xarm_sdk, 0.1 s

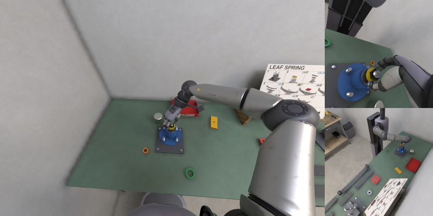R 435 -21 176, 1 -1 -100, -64 77 -2, 38, tips 13 14 104, 20 65 105, 6 64 105, -8 34 55. Base. Head 4 49. Camera 130 3 646, 66 5 -75, 7 -100 0
arm.set_servo_cartesian([434.6, -20.5, 176.1, -179.1, 0.0, -139.9])
arm.set_gripper_position(405)
arm.move_thumb(12.7, 13.6, 104.4)
arm.move_index(19.7, 64.8, 105.4)
arm.move_middle(5.6, 64.4, 105.2)
arm.move_ring(-8.2, 34.0, 55.1)
base.move(0.0, 0.0, 0.0)
head.move(4.3, 48.6)

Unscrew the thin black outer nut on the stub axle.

arm.set_servo_cartesian([433.2, -19.2, 177.1, -179.8, 0.2, -173.2])
arm.set_gripper_position(320)
arm.move_thumb(12.7, 21.1, 104.4)
arm.move_index(19.7, 57.3, 105.4)
arm.move_middle(5.6, 57.4, 105.2)
arm.move_ring(-8.2, 34.0, 55.2)
base.move(-0.1, 0.1, 0.0)
